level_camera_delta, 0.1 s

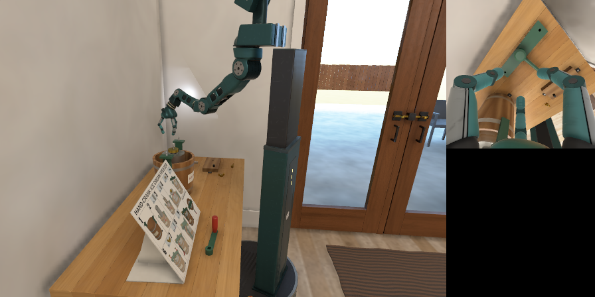R -332 474 1652, 0 100 0, 99 0 11, 68, tips 0 -43 153, 36 21 152, -36 21 153. Base. Camera 710, 0 33 94, 100 -1 0

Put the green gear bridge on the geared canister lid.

R500521500500500500499t500500500i500500500m500500500 B500500500
